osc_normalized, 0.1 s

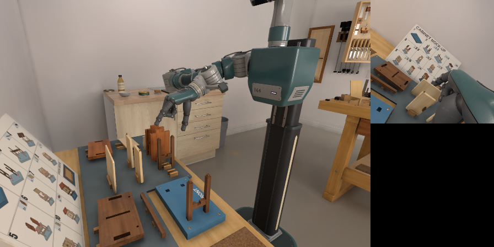R 516 -27 208, 35 -2 -94, 94 0 35, 61, tips 15 -5 124, 15 99 125, 6 43 74, -10 40 66, -22 39 59. Base. Camera 788 511 418, -49 -81 -32, -86 52 2

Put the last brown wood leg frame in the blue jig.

[-0.027, -0.121, -0.049, -0.030, 0.016, 0.001, -0.27, 0.000, 0.000, 0.000, 0.000, 0.000, 0.000, 0.000, 0.000, 0.000, 0.000, 0.000, 0.000, 0.000, 0.000, 0.000, 0.000, 0.000, 0.000]
